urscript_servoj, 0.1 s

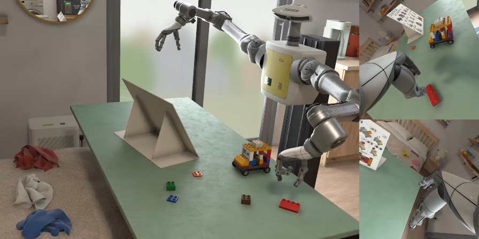R joints 62 105 -44 103 -82 68 -159, 511 -441 329, 0 0 -100, 100 0 0, 104, tips 9 -10 133, 25 112 135, 6 113 135, -11 113 131. L joints 28 83 -19 62 119 -85 -74, 503 688 98, 1 -2 -100, -56 83 -2, 25, tips 14 -22 134, 16 -79 135, 6 -47 80, -11 -44 71. Torso joints 640. Base. Camera 1351 1677 749, -38 -86 -34, -92 38 6
servoj([1.0858, 1.8322, -0.7738, 1.7981, -1.4343, 1.1938, -2.7770]) # right
rq_move(0) # right
set_thumb([0.009, -0.010, 0.133]) # right
set_index([0.025, 0.112, 0.135]) # right
set_middle([0.006, 0.113, 0.135]) # right
set_ring([-0.011, 0.113, 0.131]) # right
servoj([0.4845, 1.4548, -0.3374, 1.0806, 2.0787, -1.4750, -1.2862]) # left
rq_move(194) # left
set_thumb([0.014, -0.022, 0.134]) # left
set_index([0.016, -0.079, 0.135]) # left
set_middle([0.006, -0.047, 0.080]) # left
set_ring([-0.011, -0.044, 0.071]) # left
set_torso([0.640])
set_base([0.000, 0.000, 0.0000])

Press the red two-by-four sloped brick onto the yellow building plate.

servoj([1.0856, 1.8334, -0.7738, 1.7981, -1.4329, 1.1940, -2.7782]) # right
set_middle([0.007, 0.113, 0.135]) # right
servoj([0.6263, 1.3675, -0.3705, 0.8361, 1.9677, -1.5781, -1.4117]) # left
rq_move(195) # left
set_thumb([0.014, -0.021, 0.134]) # left
set_ring([-0.011, -0.044, 0.072]) # left
set_base([0.000, 0.000, -0.0004])
